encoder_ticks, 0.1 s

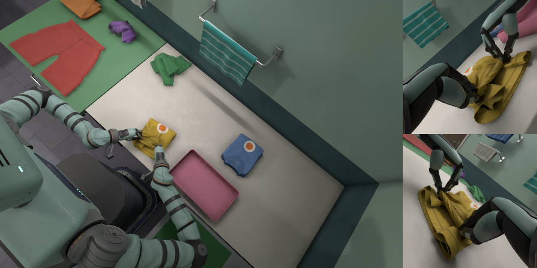R joints 34 55 -64 123 9 -35 69, 395 -66 27, 22 36 -91, 68 61 40, 0, tips 13 30 103, 17 35 103, 3 39 105. L joints 37 43 -75 127 0 -76 104, 381 36 30, 34 -25 -91, -86 32 -41, 0, tips 13 -32 104, 18 -38 104, 3 -37 103. Torso joints 225. Base. Camera 281 -307 1037, 29 13 -95, 65 -75 10
2429,2673,1320,3449,2147,1648,2834,0,13,30,103,17,35,103,3,39,105,2465,2541,1198,3498,2047,1180,3235,0,13,-32,104,18,-38,104,3,-37,103,225,0,0,2048

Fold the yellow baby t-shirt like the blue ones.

2426,2674,1320,3450,2144,1649,2834,32,13,13,104,19,62,106,4,63,105,2465,2542,1200,3502,2056,1178,3234,35,13,-13,105,19,-65,106,3,-66,106,225,0,0,2048
